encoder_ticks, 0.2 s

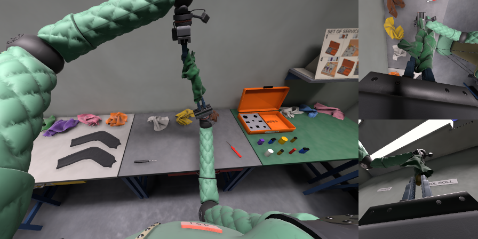R joints 11 -8 7 101 151 -73 -157, 698 -173 1188, 2 31 95, 14 -94 31, 16. L joints 100 21 -75 99 103 -102 -14, 704 -82 1402, -1 -9 -100, -100 9 0, 18. Torso joints 820. Base. Head -5 44. Camera 146 -7 1582, 71 -6 -70, -9 -100 0
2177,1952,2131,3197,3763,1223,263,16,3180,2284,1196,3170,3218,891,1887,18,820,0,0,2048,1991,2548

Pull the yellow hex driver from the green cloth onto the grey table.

2177,1953,2131,3196,3763,1221,263,14,3181,2284,1197,3170,3219,890,1887,9,820,0,0,2048,1991,2548
